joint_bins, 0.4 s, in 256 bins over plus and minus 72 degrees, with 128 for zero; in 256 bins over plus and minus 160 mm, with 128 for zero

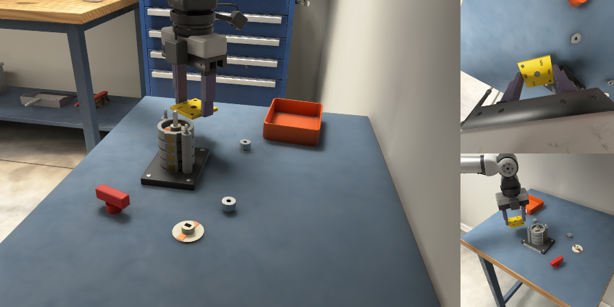R joints -31 95 94 100 86 85 -100, 728 -168 68, 0 0 -100, 51 -86 0, 58. Torso joints 613. Camera 627 -784 322, 23 84 -49, 97 -25 3

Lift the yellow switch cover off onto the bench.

127 122 135 126 134 122 144 168 128
